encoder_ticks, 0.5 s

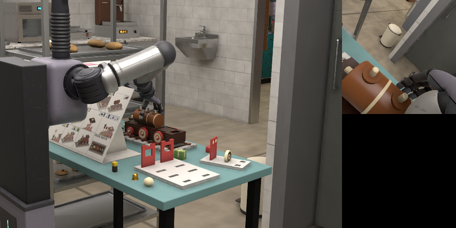R joints 112 14 58 99 -111 -46 98, 515 99 109, -7 20 -98, 99 9 -5, 69, tips 13 -2 105, 18 80 105, 3 80 105, -11 81 102. Torso joints 829. Base. Camera -837 -1593 615, 64 73 -22, 76 -65 2
3328,2204,2703,3176,789,1528,3162,69,13,-2,105,18,80,105,3,80,105,-11,81,102,829,0,0,2048

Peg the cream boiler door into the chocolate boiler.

3445,2383,2692,3256,914,1499,2919,70,13,-2,105,18,81,105,3,81,105,-11,81,102,828,0,0,2048
